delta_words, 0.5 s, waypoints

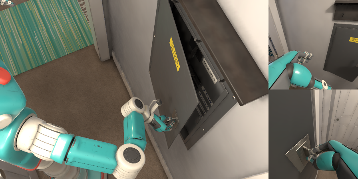R 139 1071 284, 69 60 40, 38 18 -91, 0, tips 11 29 81, 14 38 84, 3 39 83, -8 29 80, -18 31 72. L -361 761 509, 70 59 -40, -47 -3 -88, 63, tips 10 8 81, 14 -69 82, 3 -70 83, -8 -70 80, -19 -69 68. Camera 2363, 1 94 35, 100 -1 0

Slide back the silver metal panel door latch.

R left 22 near 8 tipaway 1 cw 2 tipleft 1 open 4t500497499i500504500m500503500r500504500l499503500 L right 1 tipaway 0
